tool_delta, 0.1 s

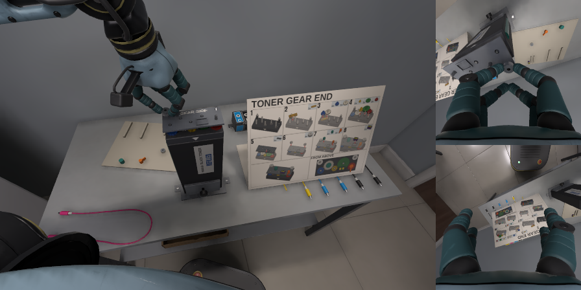R 319 99 162, 0 100 0, -97 0 25, 112, tips 19 -66 131, 19 66 131, -19 66 131, -19 -66 131. L -103 254 305, 7 97 25, -96 -1 28, 12, tips 19 14 131, 19 -14 131, -19 -6 128, -19 7 127. Base. Camera 594, 0 79 61, 100 0 0

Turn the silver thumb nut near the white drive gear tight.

R500500500 L503491500517499562488t500489496i500516493m500505498r500495498 B500500500
